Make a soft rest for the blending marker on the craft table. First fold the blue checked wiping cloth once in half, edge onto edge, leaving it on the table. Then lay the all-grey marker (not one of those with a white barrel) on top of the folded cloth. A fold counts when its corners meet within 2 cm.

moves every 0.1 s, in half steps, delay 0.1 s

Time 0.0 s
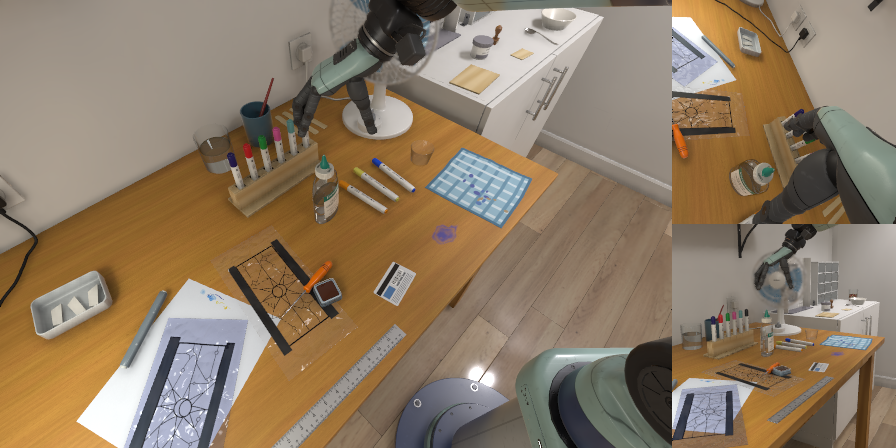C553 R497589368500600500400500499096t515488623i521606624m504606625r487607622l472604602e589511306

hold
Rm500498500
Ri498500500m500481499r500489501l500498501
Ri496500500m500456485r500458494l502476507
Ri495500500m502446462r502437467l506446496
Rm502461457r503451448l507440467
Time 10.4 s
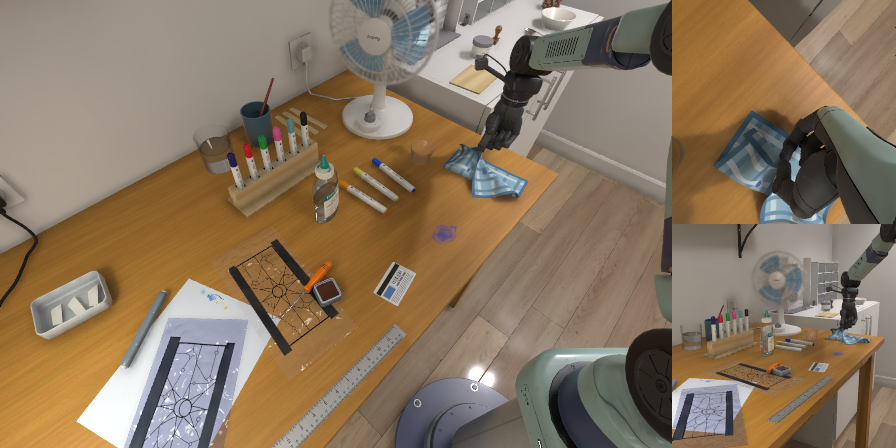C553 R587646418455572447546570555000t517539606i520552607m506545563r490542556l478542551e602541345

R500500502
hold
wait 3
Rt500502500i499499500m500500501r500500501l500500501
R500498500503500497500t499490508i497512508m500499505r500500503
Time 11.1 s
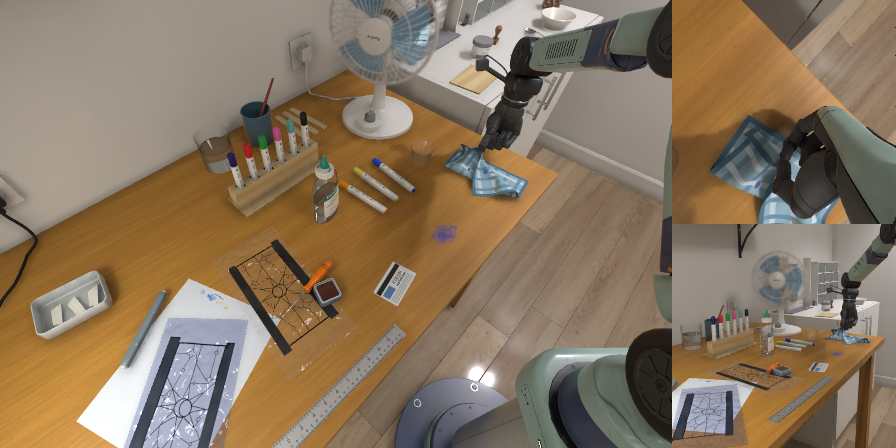C553 R588646418455572447547569555000t517539606i520552607m506545563r490542556l478542551e602542345

Rt497477512i496525511m500499509r500498508l501499504
R498496499505500495500t498470510i497529509m500499506r500499506l501498505
R500498498503500497500t498479505i498522505m500500506r500499503
R498494499507500494500t499488502r500500502
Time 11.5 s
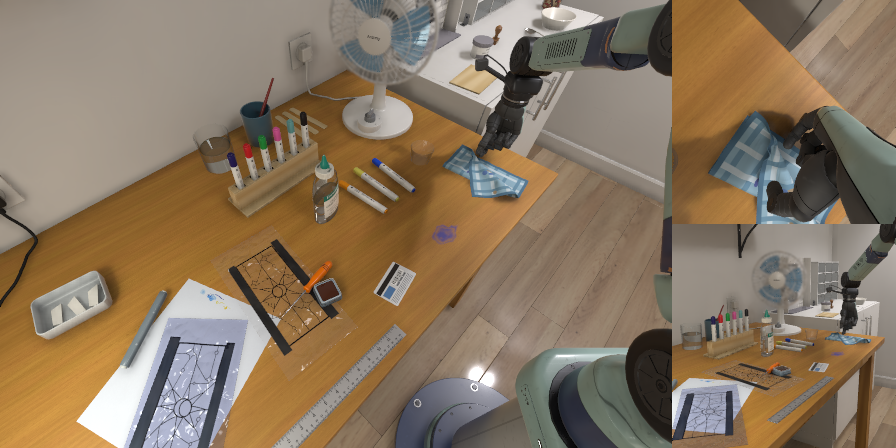C553 R588646418457574449548567556033t515514619i515580619m506543571r490541563l479540556e602541345

R501484498515500488500t500496500r500500502l500500502e487468474
R498466492526500479500t500498500i500501500r500500502
R500450484532500471500l500500502
R499442471535500468500r500499501
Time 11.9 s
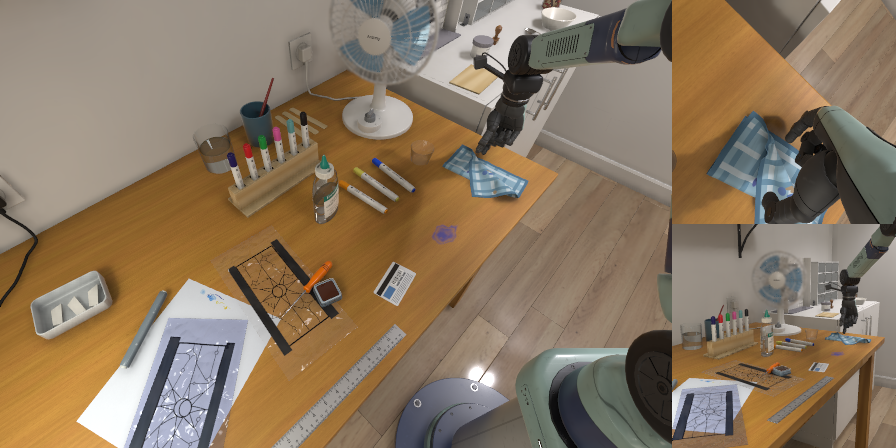C553 R588643418463582457553557563043t514507619i515587621m506544574r490541565l478540558e599536341

R501442448535500468500t501500500
R505446429536500470500l500499501
R508460418536500470500
R508476418535500468500
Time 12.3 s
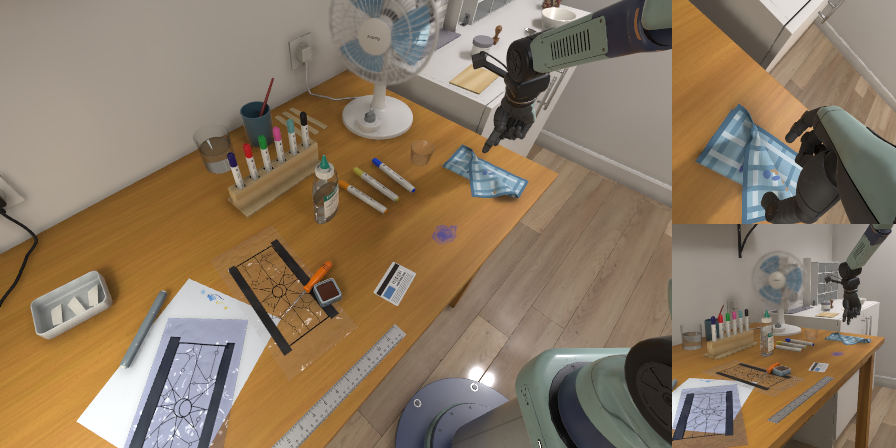C553 R589633409480595477562531573044t515507619i515587621m506544574r490540566l478539559e589521324

R506490426533500469500l501500500
R503496437532500471500e426480426
R503498462522500480500
R499500482
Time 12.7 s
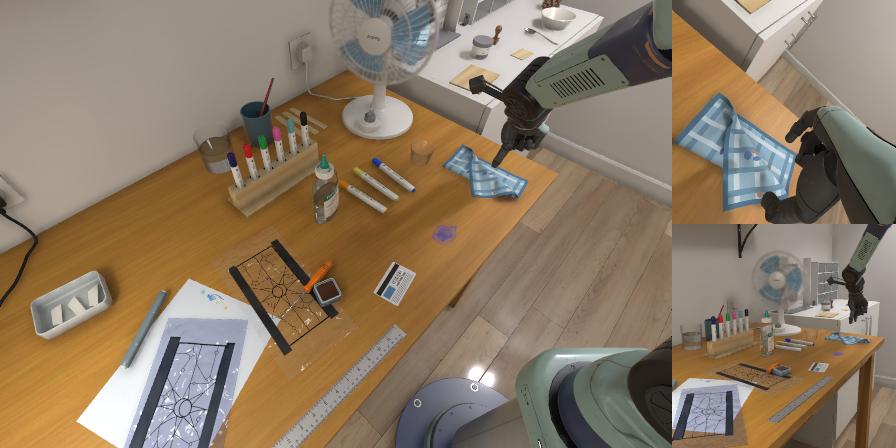C553 R591631398498600497565504576044t515507619i515587621m506544574r490540566l479539560e576514307

R501500498
hold
hold
R493508496500512500500t501507493i502489487
R485520489500522500500t501512487
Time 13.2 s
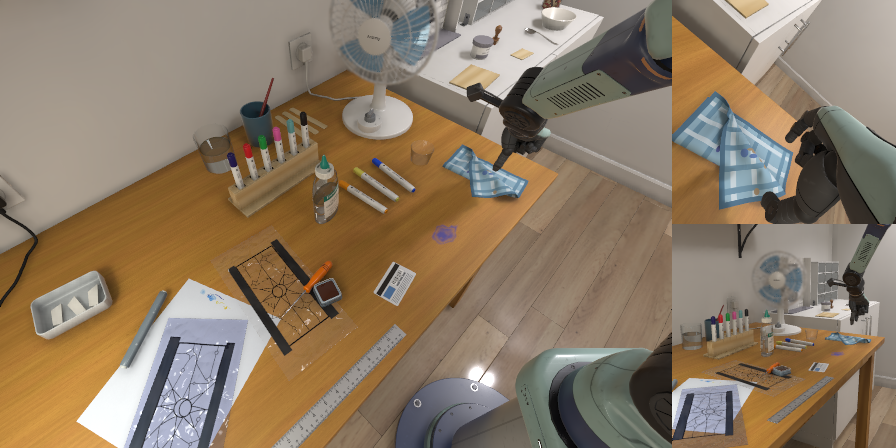C553 R591631396500600500565500576044t515507619i515587621m506544574r490540566l479539560e573513305

R477530483500530500500i501491490
R475538482500530500500t501508494i501492498
R472544480500532500500t501509498i500495500
R470552481500532500500t501509499i500495500
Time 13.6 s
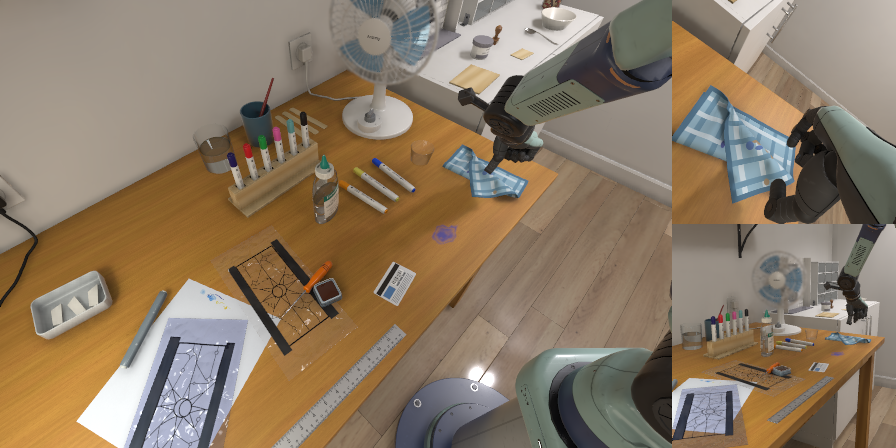C553 R588636394500600500575500566024t516520607i517572608m506544574r490540566l479539560e567516306

R472556480500532500500t500501500i500499500
R475558484500530500500t500496500i501497499m500500499r500501499l500500499
R482554486500530500500t501500500i500497500m500500501r500501500l500499500
R485550489500530500500t500503500m500500501l500500501
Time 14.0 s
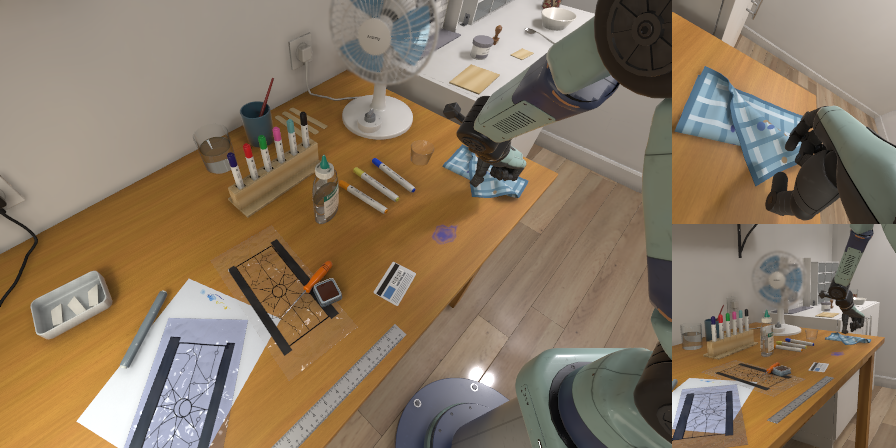C553 R583645391500600500587500550017t517524607i517568608m506544574r490540566l479539559e558522310

R490544494500524500500t500504500r500500501l500500501
R493538498500516500500t500501499i501498499m500500499r500499500l500501500
R498530499t500501500i500499500m500500499e493518520
R498522499t500501499i500498499r500500499
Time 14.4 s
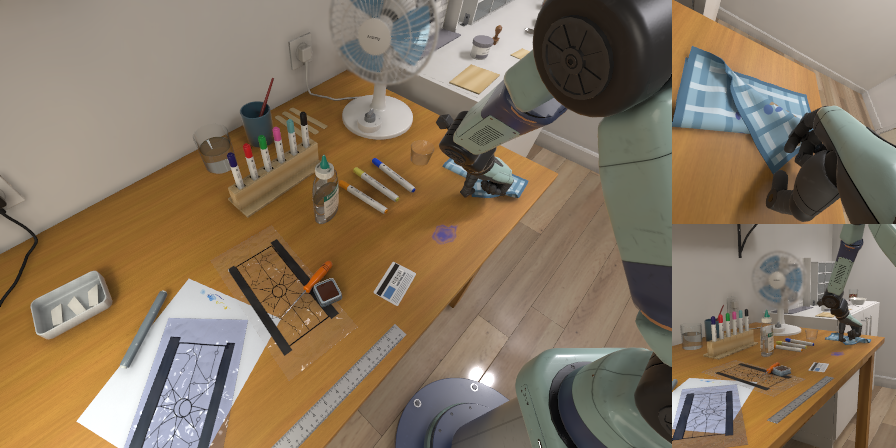C553 R581653389500600500593500536013t517527606i518566608m506543574r490540566l479539560e552529315

R500514500t500500501i500501500m500500501r500501500
R500506500t500500501r500500501
hold
Rl500499500
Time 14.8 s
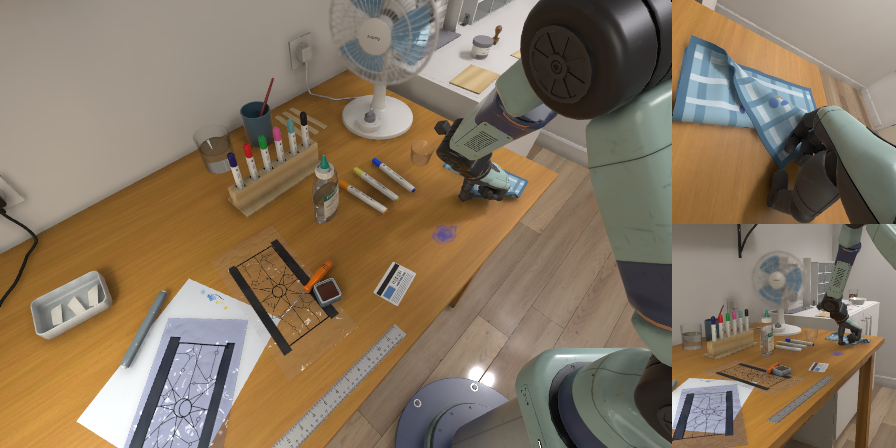C553 R581656389500600500594500535012t517528607i518565607m506543574r490540566l478540560e551530317

Rt500500499i499500501
hold
R500502500r500500499
R500504500
hold
Ri499501501
hold
R500504500
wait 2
Rt500504500i500496501
hold
Rt500504501i500496501
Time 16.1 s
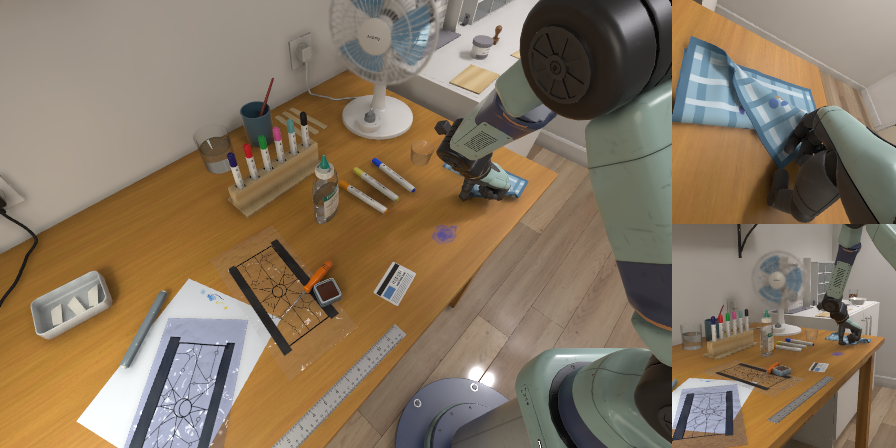C553 R581656389500600501594499535009t517530606i518563607m506543575r490540566l478539560e551530317

Ri500496501
Rt500502500i500496501
Rt500498500i500496501
Ri500496501
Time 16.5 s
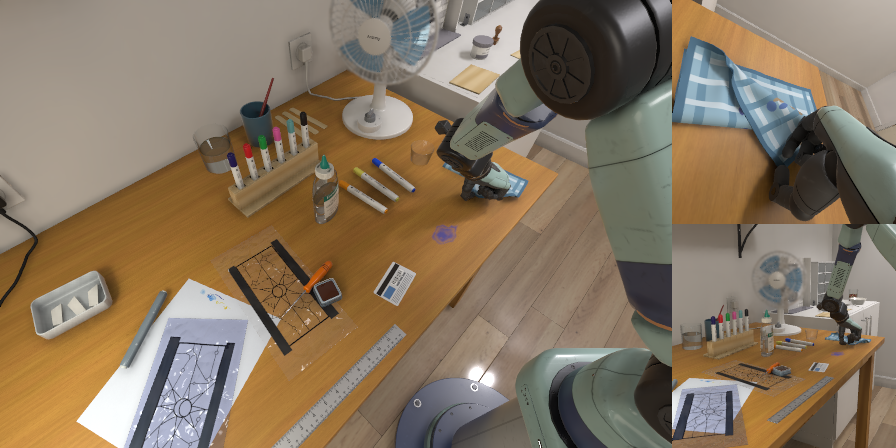C553 R581656389500600501594500535003t517533607i518558607m506543575r490540566l478539560e551530317

Ri500496501
Ri500496501
Ri500496501
Ri500496500
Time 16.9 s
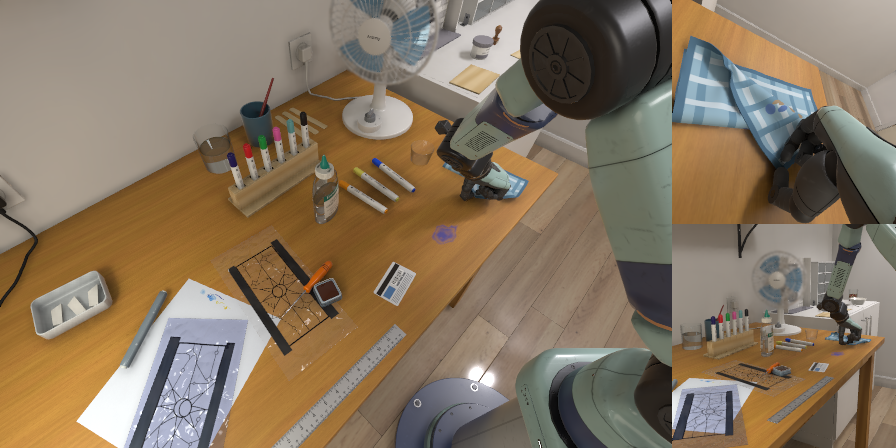C553 R581656389500600501594500535003t517531607i519553607m506543574r490540566l478539560e551530317

Ri500496500
Rt501501499i500500501
Rt500505498i500499499m500500498r500500499l501501499
Rt501507498i501497498m500500497r500500497l501501497
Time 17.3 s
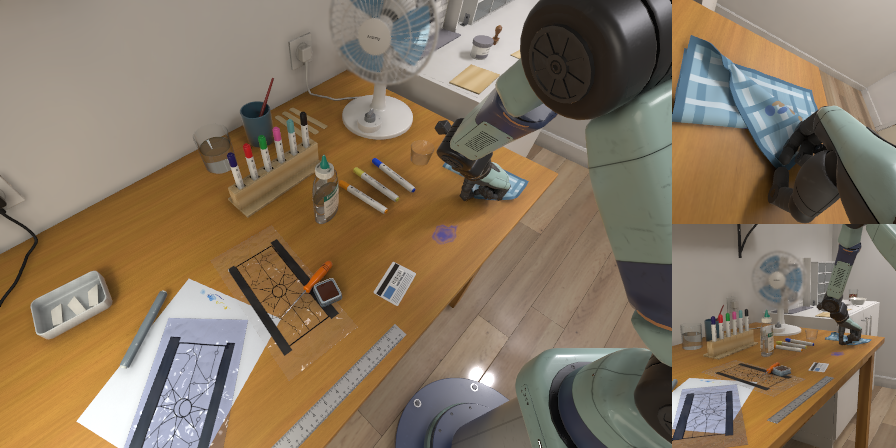C553 R581656389500600501594500535000t518531606i520549607m506543574r490540566l478539560e551530317

Rm500500497
R506486500498500507500m500500497r500500497l501500497
R518458506494500516500t500504498i500496498m500500497r500500497
R536438513490500525500i500495498m500500497r500500497l500500498
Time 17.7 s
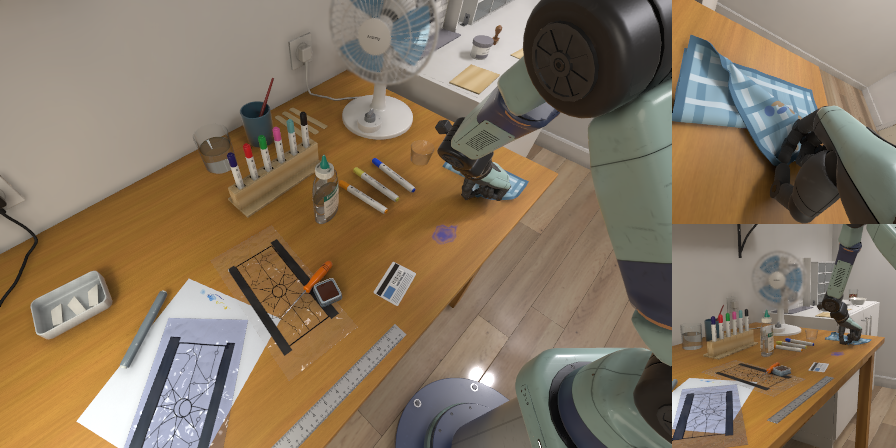C553 R581655389498600500594502535000t518535606i520549607m506544570r490540562l479540556e552530317

R551438520487500530500m500500497r500500497l500500498
R562454524488500532500m500500497r500501497l500500498
R568470526488500532500t500505498m500500497l500501498
R573484527488500534500i501495497m500500497r500501498l500501498
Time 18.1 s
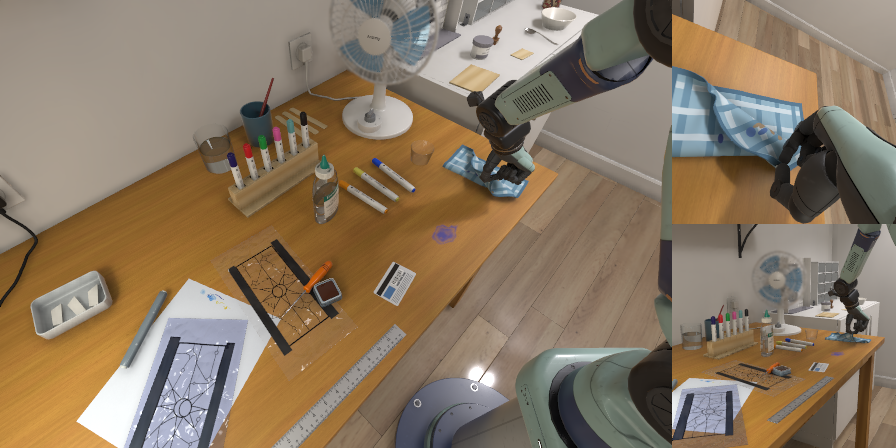C553 R589646392481598493592521534000t518535606i520549607m507544566r490540559l479540553e570521317

R575494528488500534500
R575504526488500532500m500501498r500501499l500501499
R570512525489500532500l500501499
R561520522489498532500m500501499r499501499
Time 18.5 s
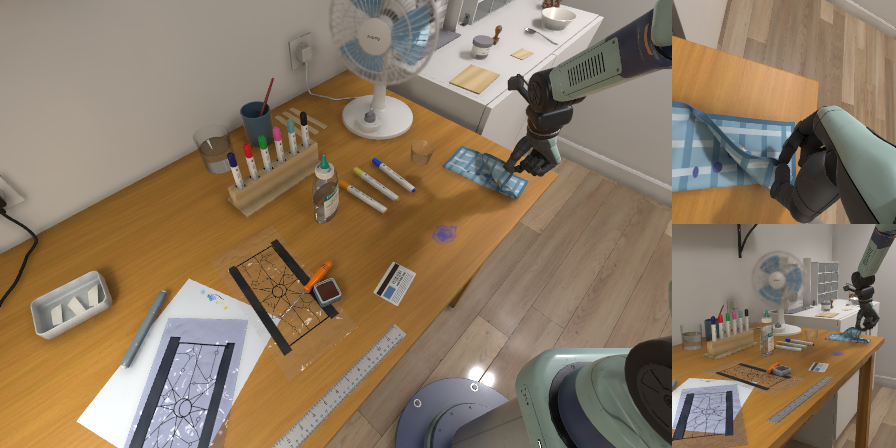C553 R602644397462591485585541532000t517535606i520549607m507544563r490541557l478541552e587520323

R550526518490500534500r499501499e594530538
R534526514490500527500r500501499
R520516507r500501499
hold
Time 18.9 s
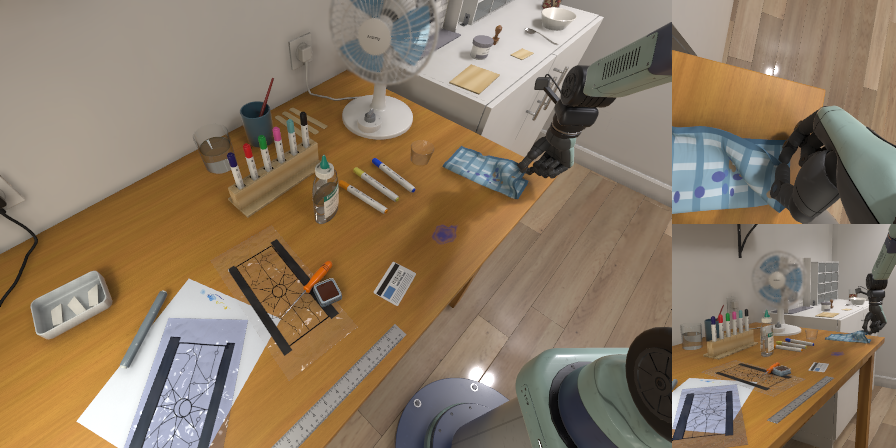C553 R610648400446581480576558529000t517535606i520549607m507545563r490542556l478542551e603525329

hold
hold
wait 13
R500500502500500498500
R502500501501500496500t500502500i500500499m500500501r500500501l500500501
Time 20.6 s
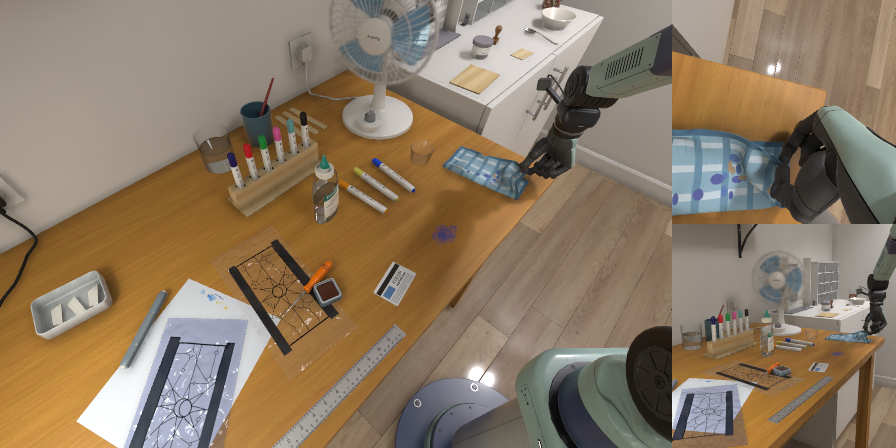C553 R610648400445581480576559528000t517535606i520549607m507545563r490543556l478542551e605526330

R505498503t499492502i498514502m500499505r500499504l501498503
R506498500503500495500t499484503i497523502m500499509r500498508l501498504
R507496502503500495500t498482502i496525502m500501507r500499505l501498507
R504496501502498493500t499488500i497517500m500500506
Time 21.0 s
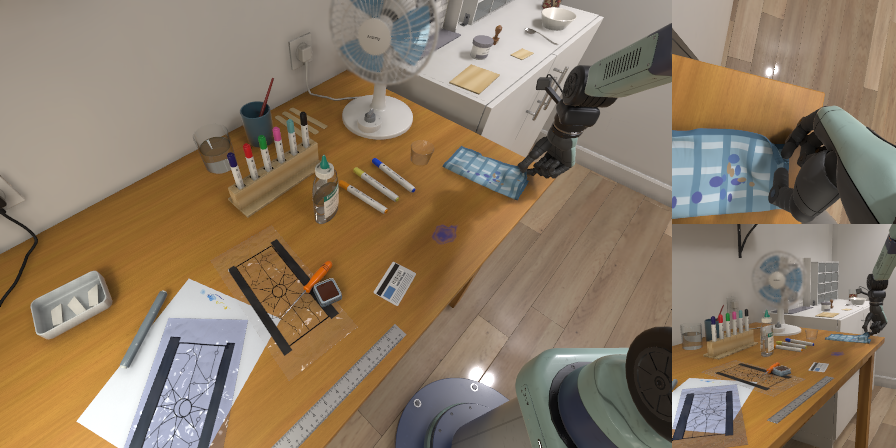C553 R611648400447582480577557529011t517527608i518562609m507544568r490541560l479540554e604526330

R502486501508488490500t500494499r500500502
R500476500513476484500
R496462499518468481500t500499500i500501500r500500502l500500501
R493452498519466479500r500500502
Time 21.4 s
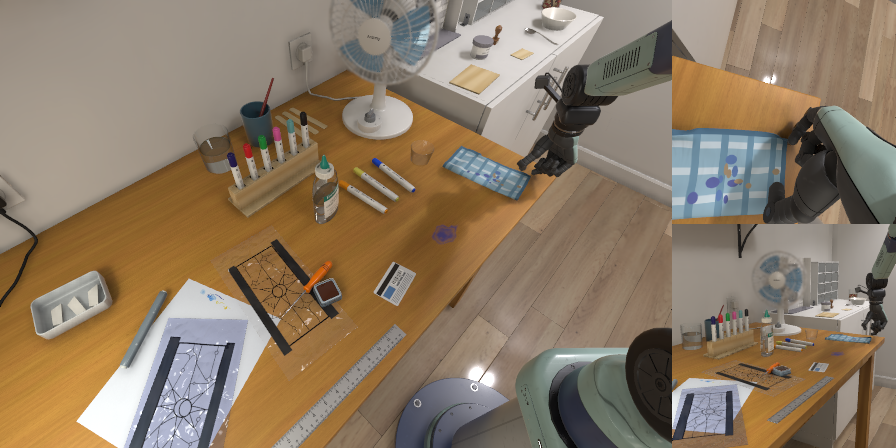C553 R611646401453586481578551536032t516515608i515579609m507544574r490541564l479539559e602524328

R483442492519466479500
R476436486517466479500r500499501
R462438481517466479500
R455444476518466481500
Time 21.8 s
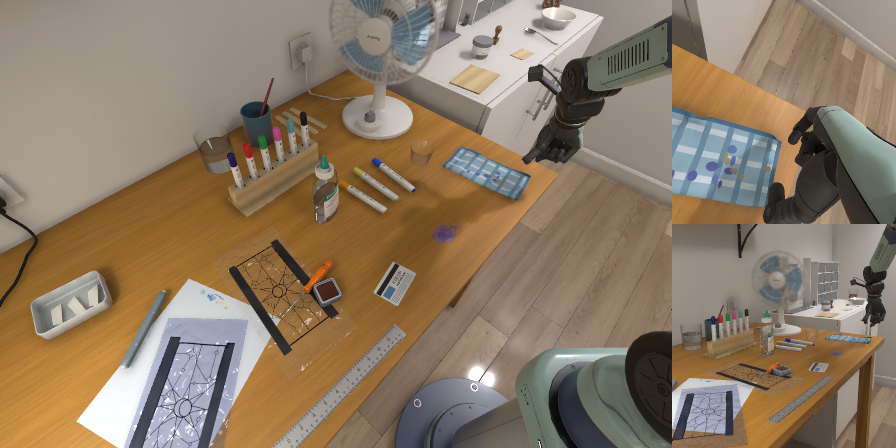C553 R610637399468593483574536557032t516515608i516579609m507544574r490541566l479539560e596517318

R445452471518464481500
R442460467518466481500
R440468468517466479500
R445474471519466479500
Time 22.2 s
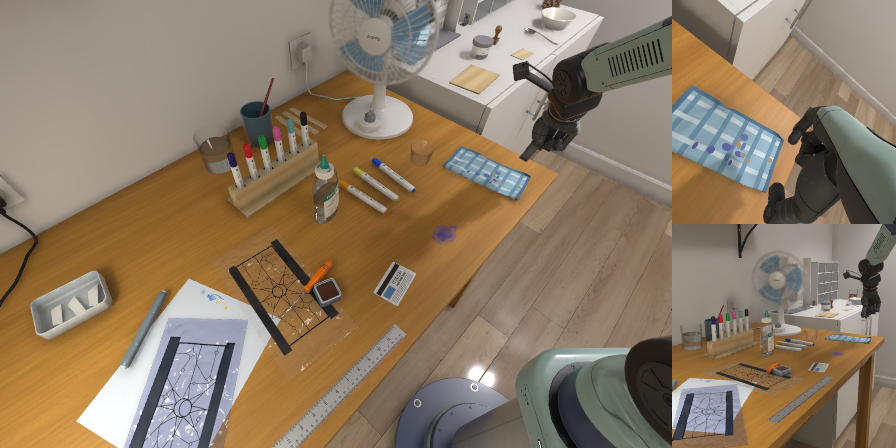C553 R601628395483598488563520575032t516515608i516579609m507544574r490540566l479539560e590510305

R452480475519466479500e480484445
R461486477518468481500e484488454
R476494486511478487500e489494472
R488498493505488495500
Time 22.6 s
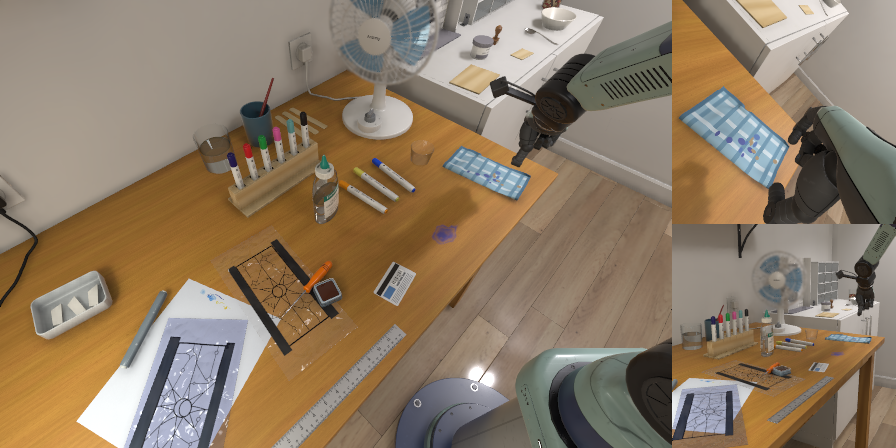C553 R593624391498600498548503588032t516515608i516579609m507544574r490540566l479539560e586507295

hold
hold
hold
R477500483500488500500t501504498i501495498
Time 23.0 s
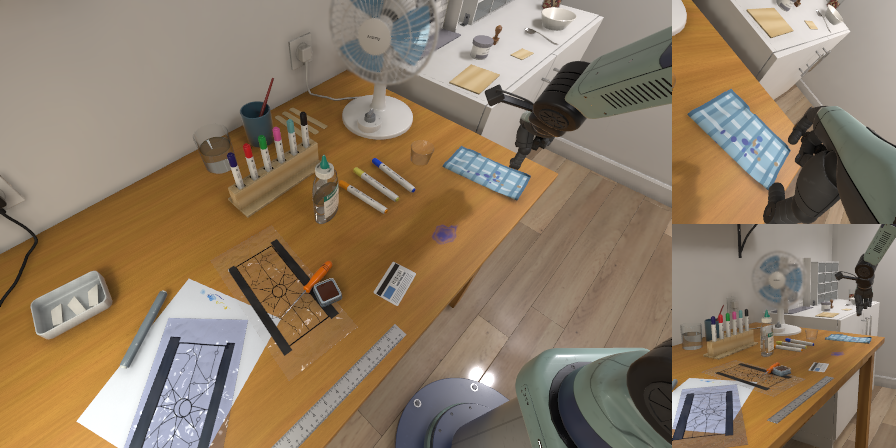C553 R592624390500600500543500590032t516515608i516579609m507544574r490540566l479539560e585507294

R453498462500476500500
R423498441500466500500
R411498432500464500500t500505499i500495500
R396498425500464500500t500504500
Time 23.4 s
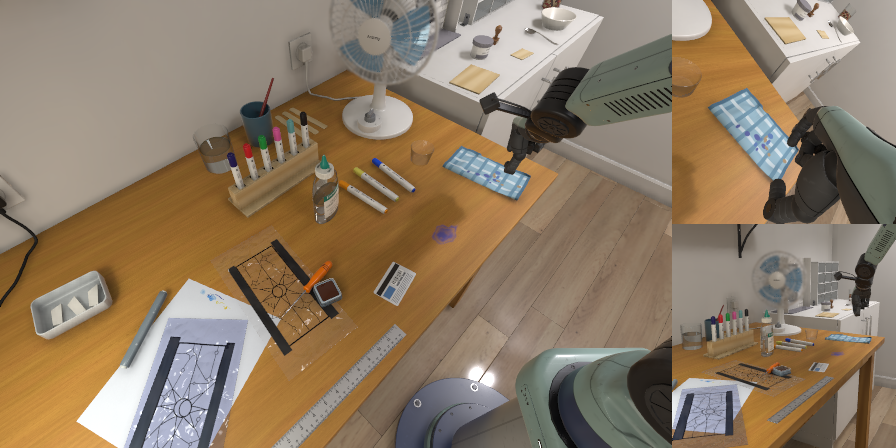C553 R585624384500600500532500595026t517518607i516575607m507544574r490540566l479539560e586506289

R392498422500464500500
R388498423500464500500t500498500
R388500425498464500500t500500499i501497499m500500499r500500499l500500499
R384500426498464500500t500502500i500499500m499500500r500501500l501500500
